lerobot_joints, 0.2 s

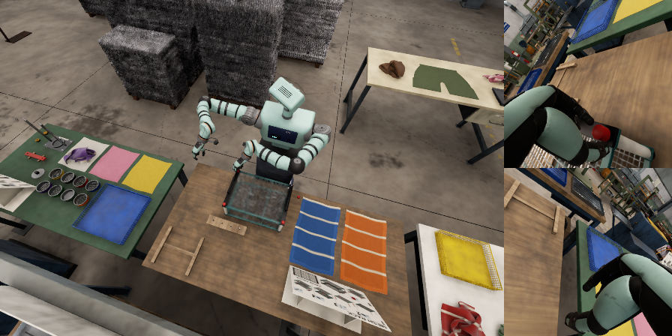R joints -3 96 27 123 102 -103 98, 408 -441 1088, 1 0 -100, 85 -53 0, 21, tips 13 16 105, 13 63 105, 5 37 62. L joints 104 7 -79 97 82 -91 110, 355 -211 987, 0 0 -100, -83 56 0, 16, tips 13 -20 104, 13 -59 105, 6 -36 62. Torso joints 250. Base. Camera 1002 70 2125, -51 -15 -85, -32 95 2
{"right_j1.pos": -3.5, "right_j2.pos": 96.0, "right_j3.pos": 27.1, "right_j4.pos": 123.3, "right_j5.pos": 102.5, "right_j6.pos": -102.7, "right_j7.pos": 97.8, "right_grip.pos": 26, "right_thumb_x.pos": 12.6, "right_thumb_y.pos": 16.2, "right_thumb_z.pos": 104.6, "right_index_x.pos": 13.2, "right_index_y.pos": 62.5, "right_index_z.pos": 105.3, "right_middle_x.pos": 5.2, "right_middle_y.pos": 36.5, "right_middle_z.pos": 62.3, "left_j1.pos": 103.9, "left_j2.pos": 6.7, "left_j3.pos": -79.0, "left_j4.pos": 96.8, "left_j5.pos": 82.1, "left_j6.pos": -90.6, "left_j7.pos": 110.5, "left_grip.pos": 19, "left_thumb_x.pos": 12.9, "left_thumb_y.pos": -19.5, "left_thumb_z.pos": 104.3, "left_index_x.pos": 13.1, "left_index_y.pos": -59.2, "left_index_z.pos": 104.9, "left_middle_x.pos": 5.5, "left_middle_y.pos": -36.3, "left_middle_z.pos": 61.9, "t1.pos": 250.2, "forward.pos": 0.0, "left.pos": 0.0, "turn_left.pos": 0.0}

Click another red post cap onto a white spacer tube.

{"right_j1.pos": -3.5, "right_j2.pos": 96.0, "right_j3.pos": 27.1, "right_j4.pos": 123.3, "right_j5.pos": 102.5, "right_j6.pos": -102.7, "right_j7.pos": 97.8, "right_grip.pos": 26, "right_thumb_x.pos": 12.8, "right_thumb_y.pos": 16.4, "right_thumb_z.pos": 104.5, "right_index_x.pos": 13.2, "right_index_y.pos": 62.4, "right_index_z.pos": 105.4, "right_middle_x.pos": 5.2, "right_middle_y.pos": 36.6, "right_middle_z.pos": 62.4, "left_j1.pos": 104.8, "left_j2.pos": 7.4, "left_j3.pos": -78.4, "left_j4.pos": 97.6, "left_j5.pos": 83.4, "left_j6.pos": -91.3, "left_j7.pos": 110.9, "left_grip.pos": 20, "left_thumb_x.pos": 13.1, "left_thumb_y.pos": -19.7, "left_thumb_z.pos": 104.3, "left_index_x.pos": 13.1, "left_index_y.pos": -58.9, "left_index_z.pos": 104.9, "left_middle_x.pos": 5.5, "left_middle_y.pos": -36.3, "left_middle_z.pos": 62.0, "t1.pos": 250.2, "forward.pos": 0.0, "left.pos": 0.0, "turn_left.pos": 0.0}
